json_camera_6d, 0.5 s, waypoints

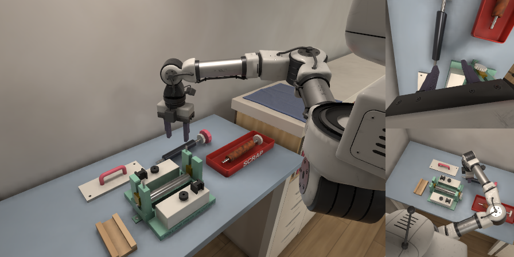R -52 25 810, 3 85 52, 92 18 -35, 54. Base. Camera 555, 0 -87 -50
{"arm": {"position": [-0.052, 0.025, 0.810], "rotation": [0.390, -0.493, 0.778, 0.920, 0.182, -0.346], "gripper": 0.054}, "base": [0.000, 0.000, 0.000]}

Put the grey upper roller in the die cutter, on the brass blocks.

{"arm": {"position": [-0.016, 0.014, 0.907], "rotation": [0.743, -0.391, 0.543, 0.667, 0.376, -0.643], "gripper": 0.054}, "base": [0.000, 0.000, 0.000]}
